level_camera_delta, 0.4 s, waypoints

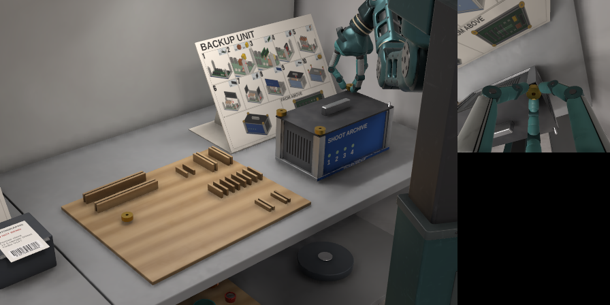R 322 674 1677, 0 100 -1, 96 0 -26, 20, tips 0 -18 150, 16 9 150, -16 9 150. Base. Camera 816, 0 46 89, 100 1 0

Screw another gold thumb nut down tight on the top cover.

R499499499501606500487t500501500i499500500m499500500 B500500500
